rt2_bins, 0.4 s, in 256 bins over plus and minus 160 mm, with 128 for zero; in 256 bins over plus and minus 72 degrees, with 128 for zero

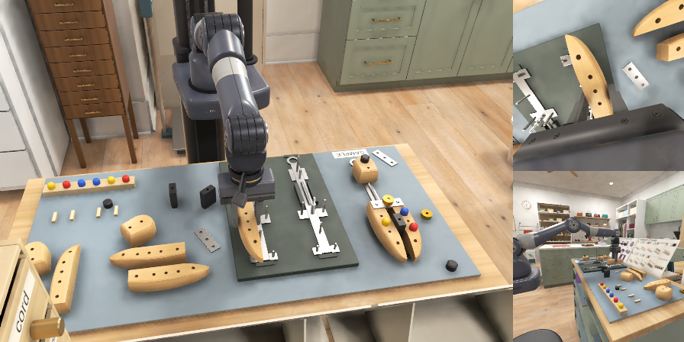R 731 -95 76, 0 0 -100, -16 -99 0, 37. Base. Camera 1360 -292 766, -72 25 -64, 32 95 1

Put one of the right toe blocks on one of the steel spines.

0 128 128 109 128 128 128 184 128 128 128
